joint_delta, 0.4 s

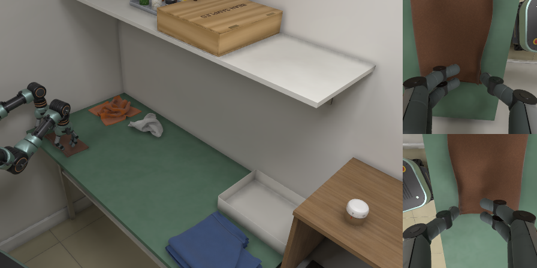R joints 35 -13 78 -7 -109 19, 592 -128 51, 5 8 -100, 97 -25 3, 30, tips 0 -24 145, 12 23 147, -12 23 147. L joints 50 -18 50 -8 -98 -2, 639 55 49, 2 -7 -100, -97 25 -4, 30, tips 0 24 145, 12 -23 146, -12 -23 146. Torso joints 662. Base. Camera -430 -1438 1243, 72 39 -58, 50 -87 4

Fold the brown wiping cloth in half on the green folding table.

R507504482506507502501t500500500i500500500m500500500 L514503470505513504501t500500500i500500500m500499500 B533490500
